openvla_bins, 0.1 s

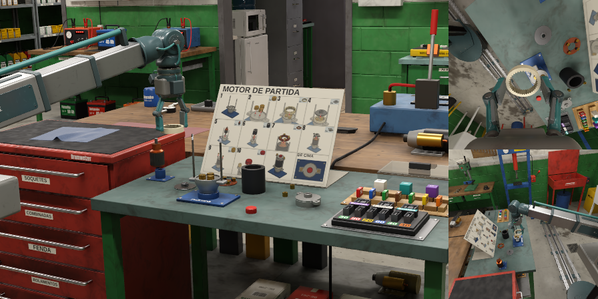R -144 -67 2058, 4 97 23, 82 -16 56, 64. Base. Camera 1480, -3 -97 -22

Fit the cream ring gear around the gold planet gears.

143 122 122 128 134 129 145 128 128 128
